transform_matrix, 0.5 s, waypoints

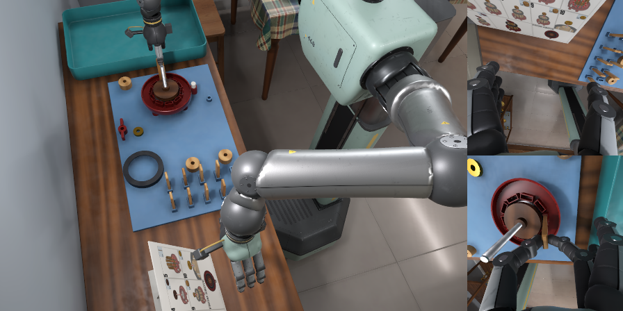R 475 -426 156, 3 15 -99, -15 -98 -16, 3, tips 0 -11 144, 23 78 145, 0 10 146, -23 78 145. L 532 357 348, 0 0 -100, 0 -100 0, 126, tips 0 76 145, 23 -74 147, 0 -74 147, -23 -74 147. Base. Camera 664 555 1183, -23 -44 -87, -91 40 4
right matrix: 0.988 -0.153 0.027 0.475 -0.156 -0.976 0.153 -0.426 0.003 -0.156 -0.988 0.156; gripper: 0.003; thumb: 0.000 -0.011 0.144; index: 0.023 0.078 0.145; middle: 0.000 0.010 0.146; ring: -0.023 0.078 0.145
left matrix: 1.000 0.001 -0.001 0.532 0.001 -1.000 0.001 0.357 -0.001 -0.001 -1.000 0.348; gripper: 0.126; thumb: 0.000 0.076 0.145; index: 0.023 -0.074 0.147; middle: 0.000 -0.074 0.147; ring: -0.023 -0.074 0.147
base: 0.000 0.000 0.000

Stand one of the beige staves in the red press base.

right matrix: 0.988 -0.154 0.027 0.476 -0.156 -0.976 0.153 -0.413 0.003 -0.155 -0.988 0.146; gripper: 0.000; thumb: 0.000 -0.005 0.141; middle: 0.000 -0.003 0.141
left matrix: 1.000 0.001 -0.002 0.532 0.001 -1.000 0.000 0.358 -0.002 0.000 -1.000 0.347
